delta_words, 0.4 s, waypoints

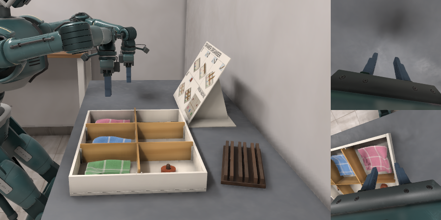R -203 394 1352, 3 98 -19, -9 19 98, 45. L -164 435 1741, 0 100 1, 11 1 -99, 43. Base. Camera 1321, 1 32 95, 100 -2 0

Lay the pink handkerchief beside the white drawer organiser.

R left 13 up 12 away 2 tipaway 10 tipleft 1 L right 0 B500500500
